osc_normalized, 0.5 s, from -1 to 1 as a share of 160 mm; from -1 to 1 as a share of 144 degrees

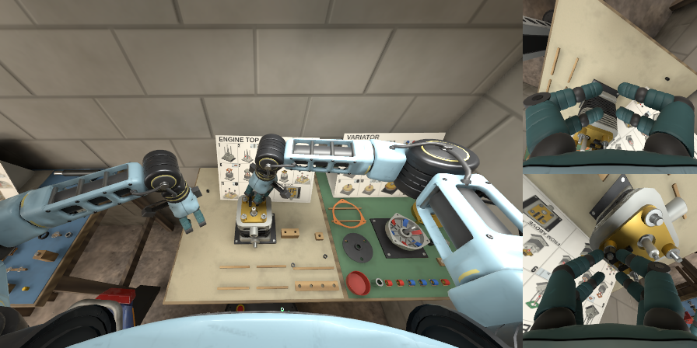R 445 6 1019, 11 13 -99, -75 66 0, 15, tips 18 -15 131, 19 16 131, -19 16 131, -19 -16 131. L 358 206 1026, 0 0 -100, 86 51 0, 16, tips 19 16 109, 19 -16 109, -19 -16 109, -19 16 109. Base. Head 0 52. Camera 129 1 1527, 62 0 -79, 0 -100 0

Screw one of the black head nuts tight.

[-0.005, 0.001, 0.000, 0.000, 0.000, 0.020, 1.00, 0.000, 0.045, -0.019, 0.000, -0.065, -0.028, 0.000, -0.069, -0.028, 0.000, 0.065, -0.031, 0.000, 0.000, 0.000, 0.000, 0.000, 0.000, 0.72, 0.000, 0.000, 0.000, 0.000, 0.000, 0.000, 0.000, 0.000, 0.000, 0.000, 0.000, 0.000, 0.000, 0.000, 0.000, 0.000, 0.000]
